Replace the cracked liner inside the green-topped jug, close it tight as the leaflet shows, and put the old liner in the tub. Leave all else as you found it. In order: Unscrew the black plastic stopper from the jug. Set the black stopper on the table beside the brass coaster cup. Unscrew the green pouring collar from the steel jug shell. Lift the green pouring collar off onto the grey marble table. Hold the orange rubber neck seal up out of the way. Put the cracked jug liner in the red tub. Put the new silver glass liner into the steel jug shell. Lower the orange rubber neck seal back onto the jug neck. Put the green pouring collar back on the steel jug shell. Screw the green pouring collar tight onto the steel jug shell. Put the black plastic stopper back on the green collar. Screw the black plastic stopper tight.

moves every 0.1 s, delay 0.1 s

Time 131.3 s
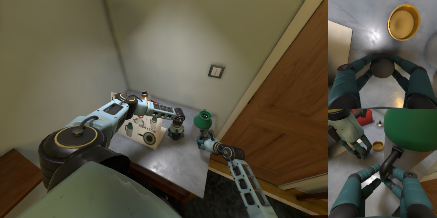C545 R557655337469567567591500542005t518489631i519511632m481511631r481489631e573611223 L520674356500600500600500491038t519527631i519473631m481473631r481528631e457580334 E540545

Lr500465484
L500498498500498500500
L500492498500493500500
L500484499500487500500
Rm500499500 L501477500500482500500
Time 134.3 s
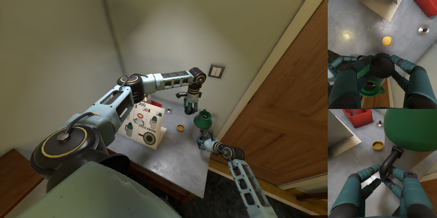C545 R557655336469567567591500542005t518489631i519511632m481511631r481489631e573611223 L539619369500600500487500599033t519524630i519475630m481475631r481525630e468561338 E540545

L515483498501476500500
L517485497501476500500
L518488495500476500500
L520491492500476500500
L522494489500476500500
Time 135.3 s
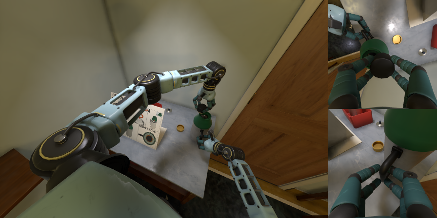C545 R556655336469567567591500542005t518489631i519511632m481511631r481489631e572611223 L556611364500600500425500566033t519524630i519475630m481475631r481525630e485558333 E540545

Rm500500499 L513500490500486500500
hold
L501499498
Rm500500501
Rm500500501
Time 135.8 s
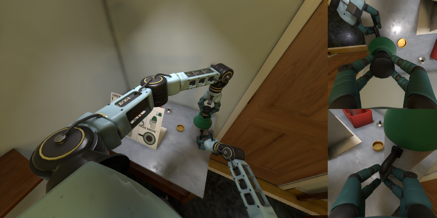C545 R556655336469567567591500542005t518489631i519511632m481511630r481489631e572611223 L562611361500600500414500551033t519524630i519475630m481475631r481525630e491558331 E540545

hold
hold
hold
hold
L498499498i501533485m501535483r501466484
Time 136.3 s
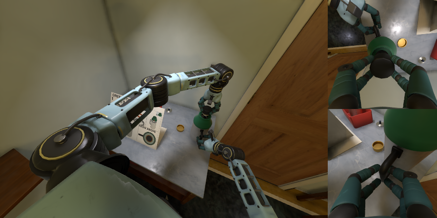C545 R556655336469567567591500542005t518489631i519511632m481511631r481489631e572611223 L562611361500600500414500551033t519524630i519475630m481475631r481525630e491558331 E540545

hold
hold
hold
L500508498
L500515498
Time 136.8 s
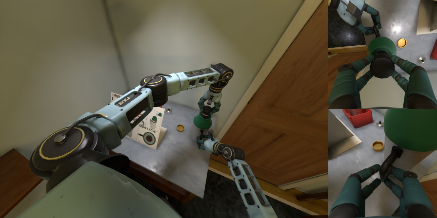C545 R556655336469567567591500542005t518489631i519511632m481511631r481489631e572611223 L562611361500600500414500551033t519524630i519475630m481475631r481525630e491558331 E540545

L500518498
L500515499
L500512499
L499510499i501533485m501535483r501466484
L499507498i501533485m501535483r501466484
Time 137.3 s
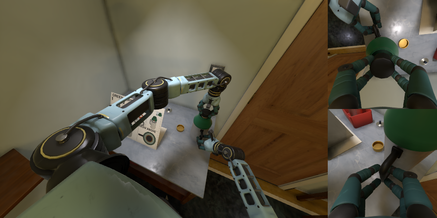C545 R556655336469567567591500542005t518489631i519511632m481511631r481489631e572611223 L562618361500600500414500551033t519524630i519475630m481475631r481525630e491560330 E540545

Li501533485m501535483r501466484
Li501533485m501535483r501466484
L499500499i501533485m501535483r501466484
Li501533485m501535483r501466484
L499500499500504500500i501533485m501535483r501466484
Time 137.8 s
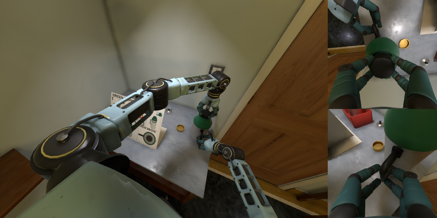C545 R557655337469567567591500542005t518489631i519511632m481511631r481489631e573611223 L562620361500600500414500551033t519524630i519475630m481475630r481525630e492561330 E540545

L499500499500522500500i501533485m501535483r501466484
L499500499500543500500i501533485m501535483r501466484
L499501499500559500500i501533485m501535483r501466484
L499501499500565500500i501533485m501535483r501466484
L499501498500566500500i501533485m501535483r501466484
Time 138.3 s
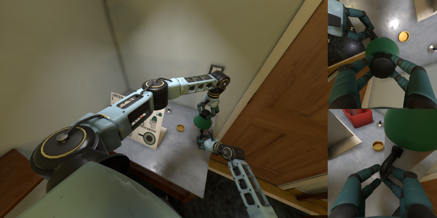C545 R557655337469567567591500542005t518489631i519511632m481511631r481489631e573611223 L562620361500600500441500581033t519524630i519475630m481475630r481525630e491561330 E540545

L499501498500567500500i501533485m501535483r501466484
L499500498501567500500i501533485m501535483r501466484
L499500499501567500500i501533485m501535483r501466484
L499501498501567500500i501533485m501535483r501466484
L499501498500567500500i502533485m501535483r501466484
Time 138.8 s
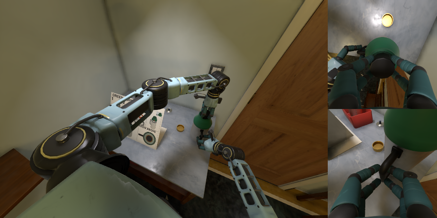C545 R556655337469567567591500542005t518489631i519511632m481511631r481489631e572611223 L562620361501600500537500593033t519524630i519475630m481475630r481525630e491561330 E540545

L499501498500567500500i502533485m501535483r502466484
L499500499501566500500i502533485m502535483r502466484
L499500499501566500500i502533485m502535483r502466484
L499501498501567500500i502533485m502535483r502466484
L499501498500567500500i502533485m502535483r502466484
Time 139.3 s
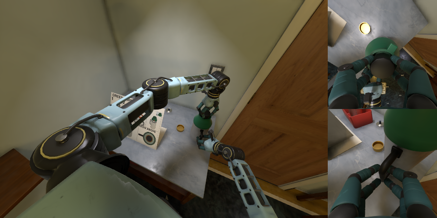C545 R556655337469567567591500542005t518489631i519511632m481511631r481489631e572611223 L562620361500600500598500519033t519524630i519475630m481475630r481525630e491560330 E540545

L499500498500564500500i502533485m502535483r502466484
L499500499500546500500i502533485m502535483r502466484
L499500499500527500500t499485496i501526490m501527489r501474490
Lt500495499i500509498m500510498r500491498
L499499498t500501500i500499500m500499500r500501500
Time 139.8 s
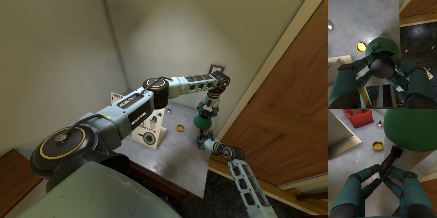C545 R556655337469567567591500542005t518489631i519511632m481511631r481489631e572611223 L562620361500600500582500443033t519525630i519475630m481475630r481525630e492560330 E540545

Lt500503500i500497500m500497500r500503500
L499498498500496499500t500505500i500495500m500495500r500504500
L499498499500478499500t500507500i500492500m500493500r500507500
L499498499500457500500t499508501i500492500m500493500r500507500
L499499498500442500500t499504501i500495500m500496500r500504500
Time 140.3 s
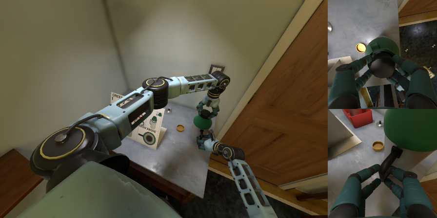C545 R556655336469567567591500542005t518489631i519511632m481511631r481489631e572611223 L562620361500600500584500446044t519530630i519470631m481470631r481530631e491560330 E540545

L499499498500437500500i500498500
L499499498500435500500
L499499499500435500500
L499500498500435501500
L499500498500435501500
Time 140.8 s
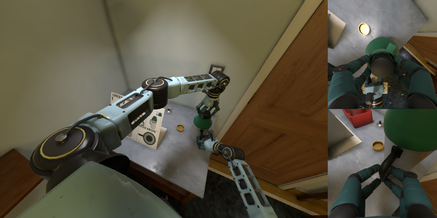C545 R556655336469567567591500542005t518489631i519511632m481511631r481489631e572611223 L562620361501600500594500534052t518534631i519466631m481466631r481534631e491560330 E540545

L499499498500435500500
L499499498500435500500
L499499499500435500500
L499500499500435500500
L499499498500435500500
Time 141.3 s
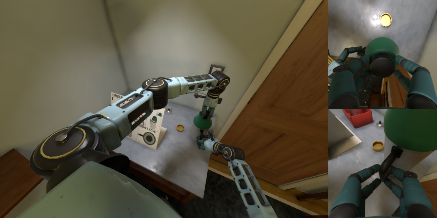C545 R556655336469567567591500542005t518489631i519511632m481511631r481489631e572611223 L562620361500600500524500597052t518534631i519466631m481466631r481534631e491560330 E540545

L499499498500435500500
L499499498500435500500
L499499499500438500500
L499499499500456500500
hold
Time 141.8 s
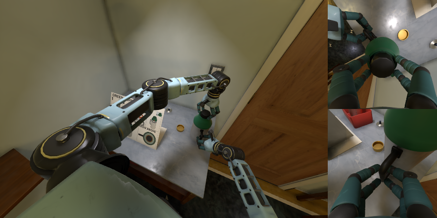C545 R556655336469567567591500542005t518489631i519511632m481511631r481489631e572611223 L562620361500600500433500574052t518534631i519466631m481466631r481534631e491561330 E540545

hold
L499500498t500494500i500506500m500506500r500494500
Lt500498500i500503500m500503500r500497500
L499500498500500500500t500490498i500516497m500516497r500484497
Lt500495500i500505500m500505500r500495500
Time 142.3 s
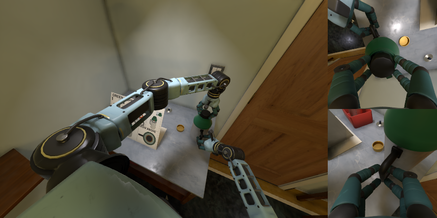C545 R556655336469567567591500542005t518489631i519511632m481511631r481489631e572611223 L562620361500600500420500560046t518531631i519468631m481469631r481531631e491561330 E540545

Li500504501m500504501r500496501
Lt500496499i500507499m500507499r500493499
Lt500486496i500522493m500522493r500478493
Lt500478492i500534485m500535485r500466485
Lt500477492i500536484m500536484r500465484
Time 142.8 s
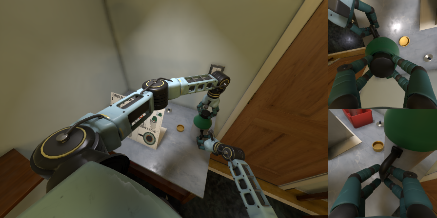C545 R556655336469567567591500542005t518489631i519511632m481511631r481489631e572611223 L562620361500600500420500560037t518526630i519473631m481474631r481526631e491561330 E540545

L499500498500502500500i500534485
L499500498500507500500m500534484
L498500499500525500500
L498500499500545500500
L499500499500560500500
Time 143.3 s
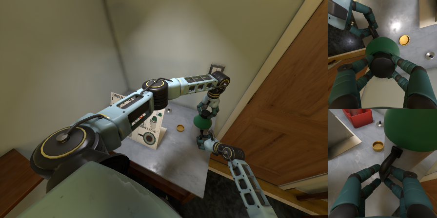C545 R556655337469567567591500542005t518489631i519511632m481511631r481489631e572611223 L562620361500600500426500568034t519525630i519475630m481475630r481525630e491561330 E540545

L499500498500565500500
L499500498500567500500
L499500499500567500500
L499500499501567500500
L498500499501566500500
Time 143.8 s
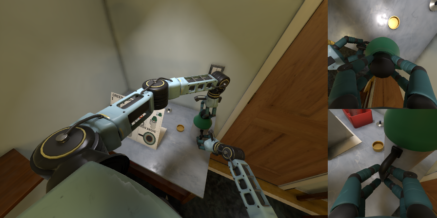C545 R556655337469567567591500542005t518489631i519511632m481511631r481489631e572611223 L562620361500600499511501599034t519525630i519475630m481475630r481525630e492561330 E540545

L498501499500566500500
L499500499500567500500
L499500499500567500500
L499500499501567500500
L499500499501567500500
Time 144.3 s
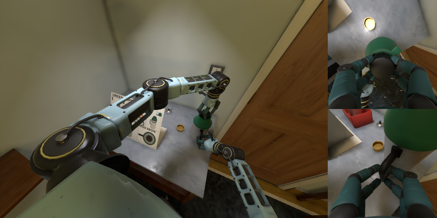C545 R556655337469567567591500542005t518489631i519511632m481511631r481489631e572611223 L562620361500600500590500544034t519525630i519475630m481475630r481525630e492560330 E540545

L499500499500567500500
L499500499500567500500
L499500499500563500500
L499500499500544499500
L499500499500523499500
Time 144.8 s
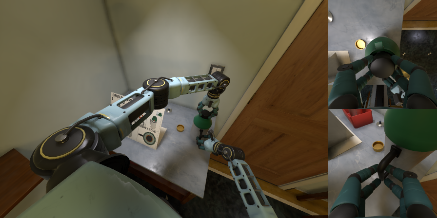C545 R556655337468567567591500542006t519488631i519511632m481511631r481489631e572611223 L562620361500600500586500449034t519525630i519475630m481476630r481525630e492560330 E540545

hold
hold
Rt500504499
L499500499500503500500
Rt499505498 L499500499500508500500
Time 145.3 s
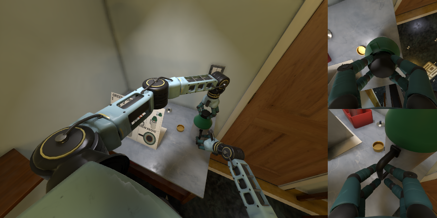C545 R556655337469567567591500542008t519486632i519511632m481511631r481489631e573611223 L562620361500600500575499433034t519525630i519475630m481476630r481525630e492560330 E540545

L499500499500513500500
L499500499501512500500
Rt499507497 Lt498479493i501534485m501532485r501465484
hold
Rt499509497 L498500500500504501500i501534484m501531485r501464483
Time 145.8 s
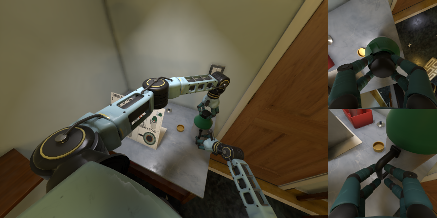C545 R556655337468567567591500542009t519485632i519511632m481511631r481489631e572611223 L562620361501600500567500426034t520525630i519475630m481477630r481525630e492560330 E540545

Rt499509496 Li501534484m501531485r501464483
Rt499510496 Li501534484m501531485r501464483
Li501534484m501531485r501464483
Rt499504496i500506500m500506500r500494500 L498500499501502500500t499484495i501526490m501524490r501472489
Rt499497497i500512500m500512500r500488500 L498500499501501500500t499494499i500509498m500509498r500490498
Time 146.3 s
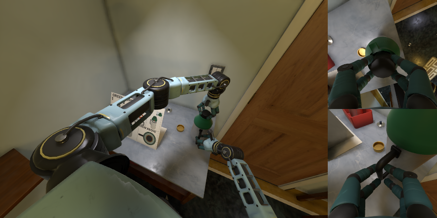C545 R556655337468567567591500542008t519486632i519511632m481511631r481489631e572611223 L562620361500600499567499426034t520525630i519475630m481477630r481525630e492560330 E540545

Rt499495497 L498499499500498500500t500501500i500499500m500499500r500501500
Rt499495498 L498498500500496500500t499503500i500497500m500497500r500503500
R502499497t500497498 L498497499501495500500t499505500i500495500m500495500r500504500
R502495494t500498499 L498489499503497495500t499517500i500482500m500479500r500517500
R504490490t500492500i500507500m500506500r500494500 L497479497505499490500t499529500i500473501m500467500r500530499
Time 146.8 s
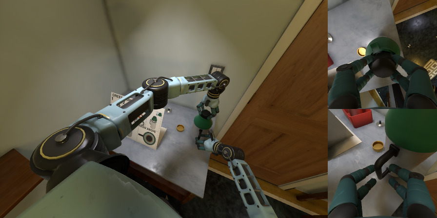C545 R556655337469567567591500542027t518479629i519522632m481522631r481478631e572611223 L562620361500600500571500429041t520529630i519472630m481474630r481529631e491560330 E540545

R505486485t500479500i500518500m500518500r500482500 L492473493507500485500t499526499m500474500r500526499
R507482482t500469501i500529500m500529500r500471500e507503484 L485472488508500482500t499513500i500485500m500485500r500515500
R510477475t501475501i500526499m500527499r500473499 L478475482509500480500t499501500r500503500
R513470470t501485501i500518499m500518499r500482499 L474478477509500480500
R516465465 L471481474508500480500
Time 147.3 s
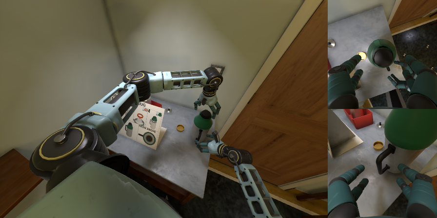C545 R559649330469567567591500542078t518451630i519545632m481546632r481455632e576612216 L558610358521597511571493430093t519556631i519447631m481446631r481556631e471557338 E540545

R517464463t500499501 L471482474508500480500
R515468467 L473484475507500481500
R511474473 L476486478507500484500
R507484484 L484491485504500489500
hold
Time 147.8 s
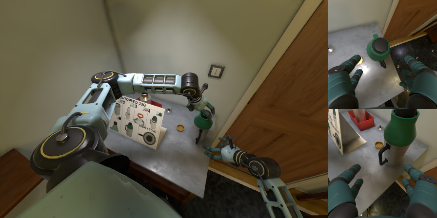C545 R566635317469567568591500542091t519446631i519554631m481554631r481447631e584611204 L547602349548585523567482428092t519554631i519446631m481446631r481554631e444558339 E540545

hold
R501500499
hold
hold
hold
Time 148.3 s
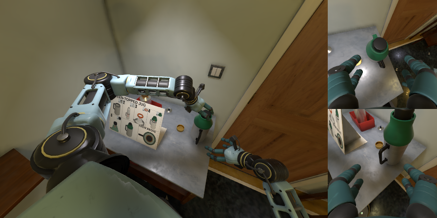C545 R567634315469567567591500542091t519446631i519554631m481554631r481447631e585610202 L546602347552582524566480428092t519554631i519446631m481446631r481554631e440558338 E540545

hold
hold
hold
hold
hold
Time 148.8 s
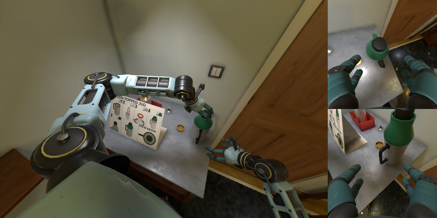C545 R567633315469567567591500542091t519446631i519554631m481554631r481447631e585610202 L546601347552582524566480428092t519554631i519446631m481446631r481554631e441558338 E540545

hold
hold
hold
hold
hold
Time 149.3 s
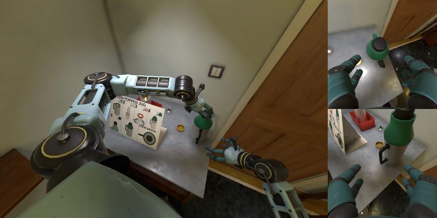C545 R567633315469567567591500542091t519446631i519554631m481554631r481447631e585610202 L546601347552582524566480428092t519554631i519446631m481446631r481554631e441558338 E540545

hold
hold
hold
hold
hold
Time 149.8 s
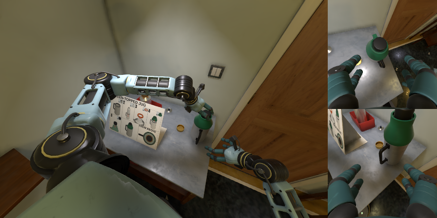C545 R567633315469567567591500542091t519446631i519554631m481554631r481447631e585610202 L546601347552582524566480428092t519554631i519446631m481446631r481554631e441558338 E540545

done
